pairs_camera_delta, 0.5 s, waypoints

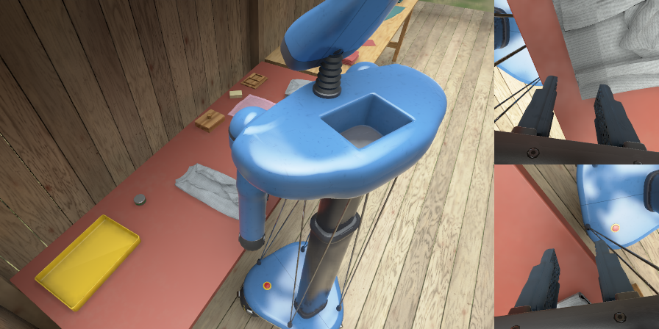R 185 94 1536, 3 69 72, 52 61 -60, 40. L 71 147 1489, 3 69 73, -53 -60 60, 42. Base. Camera 2055, -3 -69 -73

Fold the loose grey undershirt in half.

R: position x=+0 y=+0 z=+0 | L: position x=+0 y=+0 z=+0 | base forward=+10 left=+1 turn_left=+10.1
